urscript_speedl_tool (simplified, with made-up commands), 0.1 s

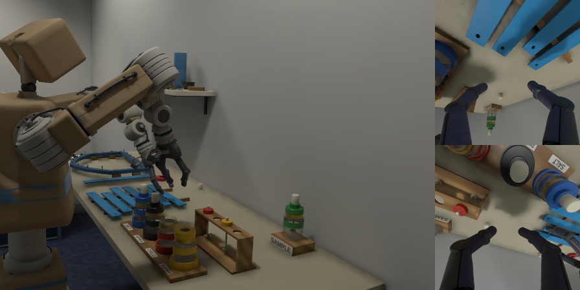R -115 351 1251, 23 93 28, -81 2 59, 38, tips 0 -28 146, 0 27 146. L -171 426 1425, 50 85 -14, 26 0 96, 72, tips 0 44 146, 0 -44 146. Base. Camera 527, 1 18 98, 100 -4 0

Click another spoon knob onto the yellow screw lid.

right: speedl(in_tool([-0.072, -0.188, 0.103, 0.14, -0.09, 0.31]), a=5)
right: rq_move(178)
right: set_thumb([0.000, 0.000, 0.000])
right: set_index([0.000, 0.000, 0.000])
left: speedl(in_tool([0.000, 0.000, 0.000, 0.00, 0.00, 0.00]), a=5)
left: rq_move(110)
left: set_thumb([0.000, 0.000, 0.000])
left: set_index([0.000, 0.000, 0.000])
set_base([0.000, 0.000, 0.00])
